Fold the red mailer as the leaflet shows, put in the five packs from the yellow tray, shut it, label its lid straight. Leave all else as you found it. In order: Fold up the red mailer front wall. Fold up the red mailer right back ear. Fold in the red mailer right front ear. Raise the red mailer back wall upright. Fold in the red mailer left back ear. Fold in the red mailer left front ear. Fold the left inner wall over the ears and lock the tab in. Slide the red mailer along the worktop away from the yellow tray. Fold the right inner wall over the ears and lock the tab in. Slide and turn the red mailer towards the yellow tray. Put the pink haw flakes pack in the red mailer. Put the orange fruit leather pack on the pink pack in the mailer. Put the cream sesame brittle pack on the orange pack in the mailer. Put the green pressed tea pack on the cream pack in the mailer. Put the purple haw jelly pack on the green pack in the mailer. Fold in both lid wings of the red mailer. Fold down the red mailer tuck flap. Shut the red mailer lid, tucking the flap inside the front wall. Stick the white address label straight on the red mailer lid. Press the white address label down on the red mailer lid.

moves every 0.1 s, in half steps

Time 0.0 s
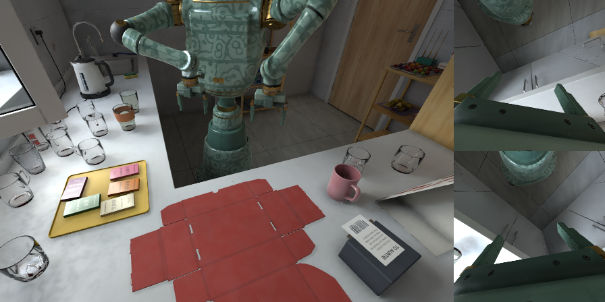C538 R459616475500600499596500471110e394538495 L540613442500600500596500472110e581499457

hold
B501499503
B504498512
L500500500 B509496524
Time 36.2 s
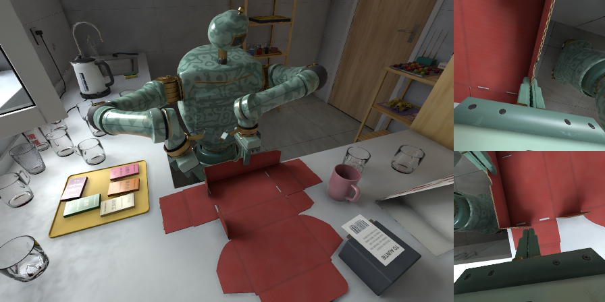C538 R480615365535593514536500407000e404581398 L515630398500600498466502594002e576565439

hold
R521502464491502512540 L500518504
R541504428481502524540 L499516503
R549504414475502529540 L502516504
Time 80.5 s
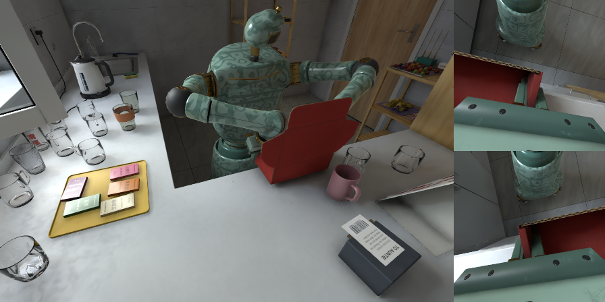C538 R527635412488592536595500532009e464571404 L582636431487593535594500534009e635568466

hold
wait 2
B501501498
R498500501495500498500 B502504491
B505508482
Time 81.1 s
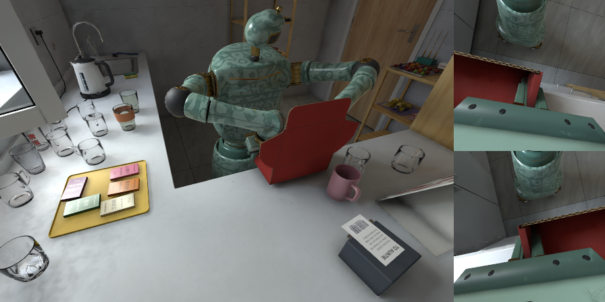C538 R526635412489593536595500530009e463571405 L582636430488593534595500532009e636568464

B507512473
B510515465
B512519456
B514521449
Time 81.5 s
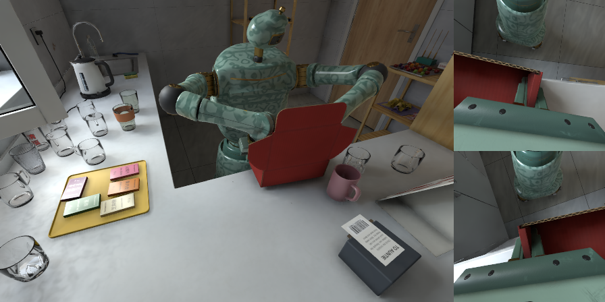C538 R520635410493593537598500520009e457571409 L578636421492593535598500521009e635567451

R500498500 B517524442
B519527436
R502500499497500499500 B519528433
B520529431
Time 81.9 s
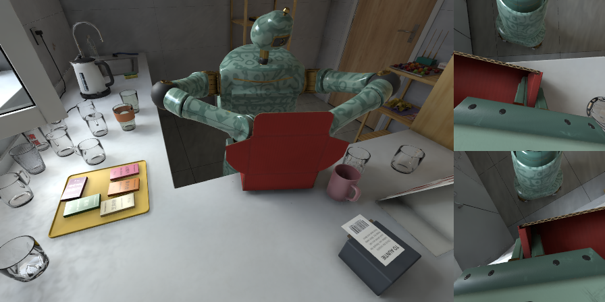C538 R510635407500592538600500501009e448571418 L569636407499593537600500502009e631568427

B520529430
B520529429
B520528432
R498498501 L499498503502498499500 B519528435
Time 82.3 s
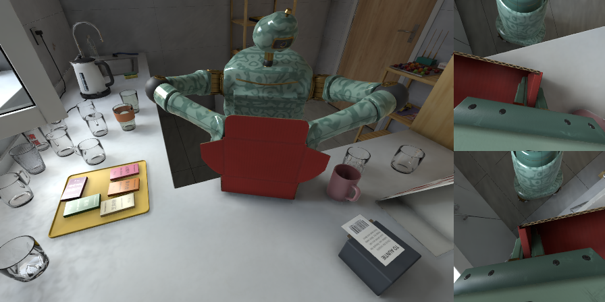C538 R498635406507593537598500481009e440571429 L556636395506593536598500482009e621568401

R500500500496500500500 B517526439
B516523445
B514520452
B512518459
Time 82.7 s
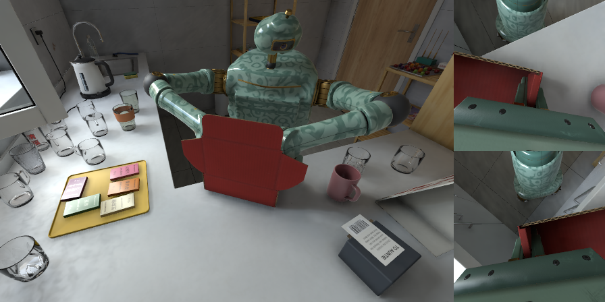C538 R490635407513593535594500466009e436571440 L545636387512593534594500467009e609567382

B509514468
B506510477
B503506487
hold
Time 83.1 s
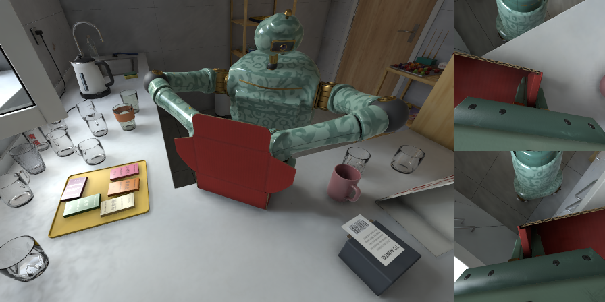C538 R487635408515593534592500460009e434571445 L540636384514593534592500461009e603567375

hold
hold
hold
R486498474497498499500 L486498478500498500500
R470498448497496499500 L472500456500496500500
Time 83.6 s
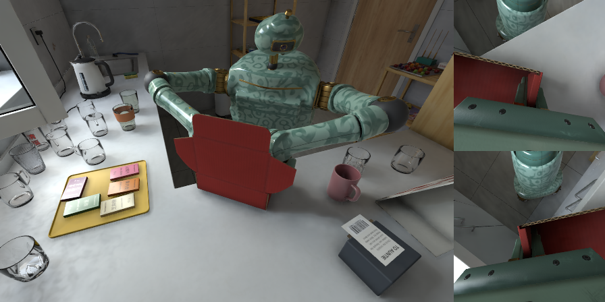C538 R486635406515593534592499461009e435571444 L540636383514593533592500462009e602568374

R467506443497496499500 L470506453500496500500
R475512454 L476512463500496500500
R487514475 L488514482
R496514493496500502500 L495516496
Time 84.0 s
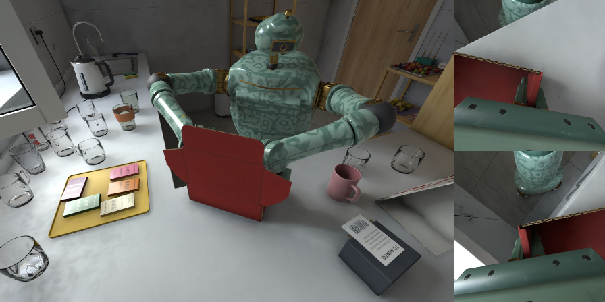C538 R480637397514593534593499463009e439572440 L535639374513593534593500464009e596570374

R502508499
hold
hold
R500500500504500498529 L502502504504498500529
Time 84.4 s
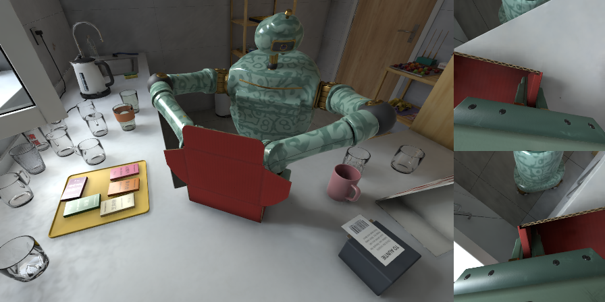C538 R480638397513593533593500463009e439572440 L535639374512594532593500464009e596570374

R498494501502500499500 L503494501502498499500
R495464496495500503500 L503464496494500501500
R494432489483498507500 L498430492485500506500
R495412487477498508500 L497410490480498509500
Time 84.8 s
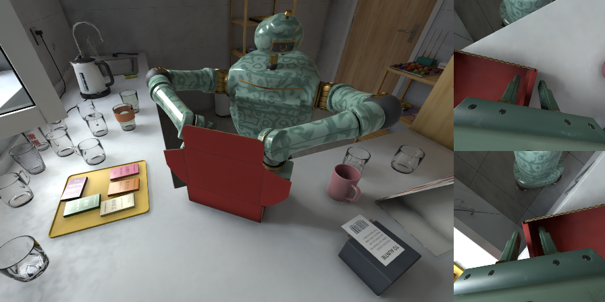C538 R479628395510596526593500464038e438568442 L534629373509596525594500465038e598565375

R495414487475498509500 L497410490477498508500
R483420486476504511500 L501412486477494508500
R472426490479516511500 L508412485479486507500
R452454503487536509500 L523424483485466501500
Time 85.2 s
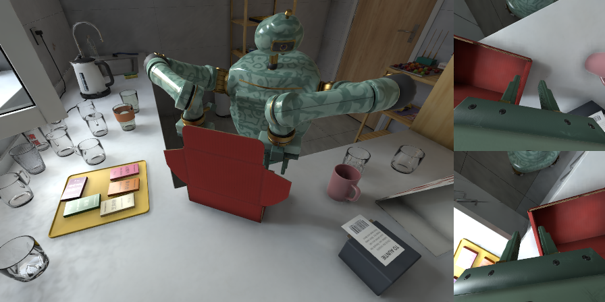C538 R475612392504599510590500457038e437557448 L535611370503599510596500472038e604554380

R433488515492552506500 L536436478490446498500
R422506519496560505500 L543446475495438498500
R422506519497560506500 L546448475495438498500
R423506521497562506500 L548448474494438497500
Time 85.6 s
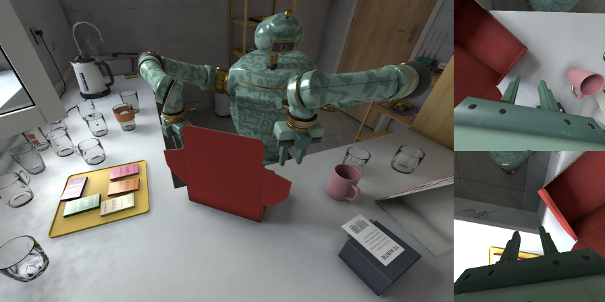C538 R458613396503600505564501423038e429559459 L545599364500600506599499517038e613549383

R423506521497562506500 L546448475494436497500
R420508520496562505500 L546450475495438498500
R416510520497560506500 L549450476495436498500e531476524
R410514519498546505500 L547450477495438498500
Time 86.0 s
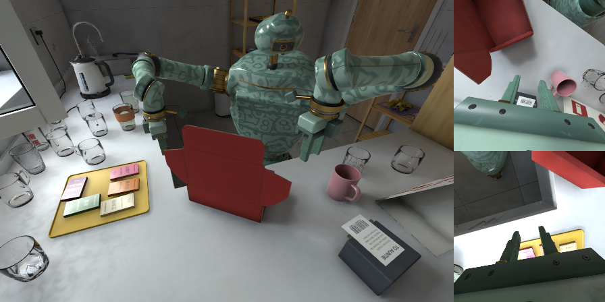C538 R441615401501600501524501403038e422562469 L555589359499600502580499560038e620544387

R403520514497530504500 L542450477495442498500
R397528507499510503500 L526468486496464497500
R399532502498492501500
R399534498498480501500 L503500501499498498500
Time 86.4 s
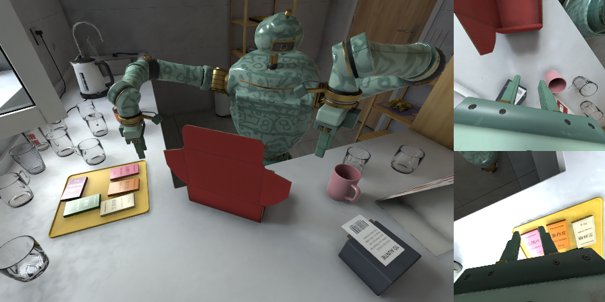C538 R419621402501600500520500402038e419566474 L559583356500600500565500576038e622541390

R401534497500476500500 L501500502
R402534498501476502500
R408532497499478503500
R442520497
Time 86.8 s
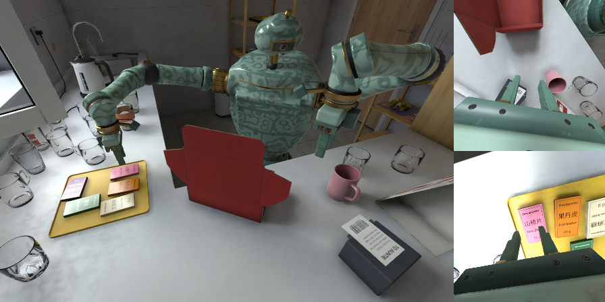C538 R399629402500600500534500406038e418570472 L559583356500600500565500576038e622541390

R478506498498494501500
hold
hold
hold
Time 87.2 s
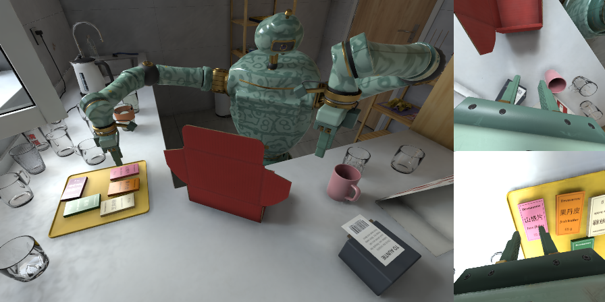C538 R398629402500600500535500406038e419571471 L559583356500600500565500576038e622541390

R513514491500498500530
R523528483
R517532486
R507528496
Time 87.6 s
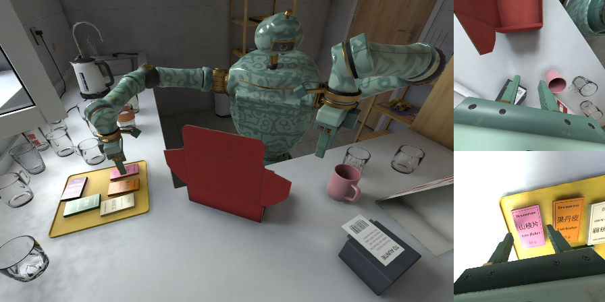C538 R401634399500600500536500407068e419573469 L559584356500600500565500576038e622541390

R503522501
R501520502
R500520500
R500518500
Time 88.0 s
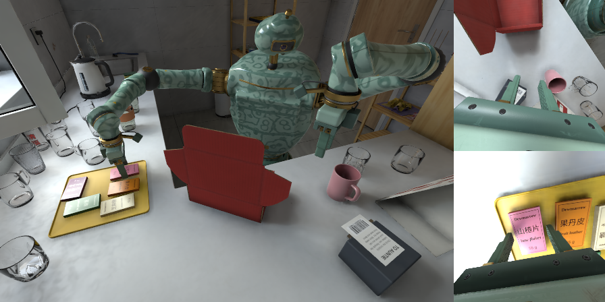C538 R401639399500600500536500407068e419575469 L559583356500600500565500576038e622541390

R501512502
hold
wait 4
R500496500
hold
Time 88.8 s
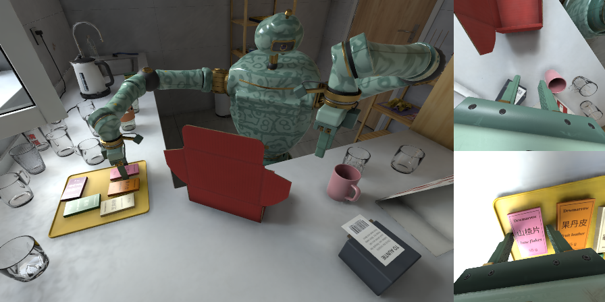C538 R401640399500600500536500407068e418576469 L559583356500600500565500576038e622541390

hold
R501498502
hold
R499498503500500500460
R501498502500500500460
R501498502500500500460
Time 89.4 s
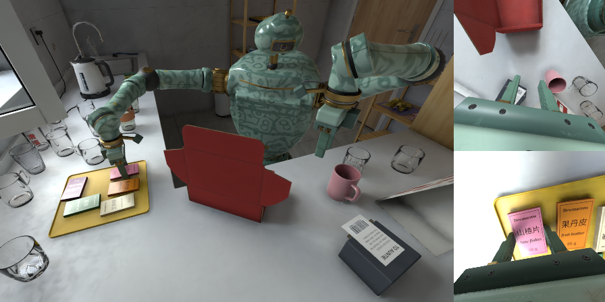C538 R401640399500600500536500407057e418576469 L559583356500600500565500576038e622541390

R500498500500500500490
R500498500500500500490
R501500502500500500490
R501494502
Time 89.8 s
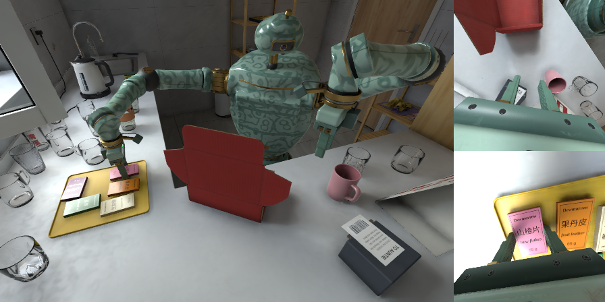C538 R401640399500600500536500407057e418576469 L559583356500600500565500576038e622541390

R504470503
R514444501500502500500
R557436505501512502500
R598440509501520502500
